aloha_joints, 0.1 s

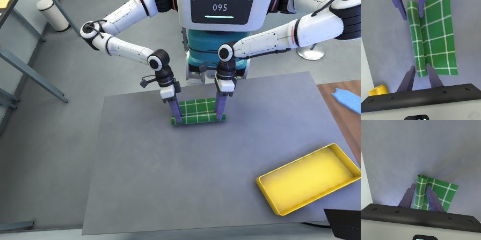R joints 79 52 -90 129 -120 69 -26, 436 -118 36, 37 25 -89, -87 -24 -43, 39. L joints 115 13 -122 129 -114 65 46, 390 49 36, 44 -2 -90, -87 -24 -43, 39. Torso joints 347. Base. Camera 751 37 694, -41 -20 -89, -22 97 -11
[2.001, 0.227, -2.138, 2.253, -1.990, 1.140, 0.798, 0.31, 1.385, 0.900, -1.570, 2.247, -2.089, 1.198, -0.448, 0.31, 0.347, 0.000, 0.000, 0.000]

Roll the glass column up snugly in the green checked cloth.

[1.988, 0.391, -2.077, 2.082, -1.576, 1.014, 0.336, 0.36, 1.477, 0.748, -1.532, 1.957, -1.674, 1.372, -0.638, 0.36, 0.346, 0.000, 0.000, 0.000]
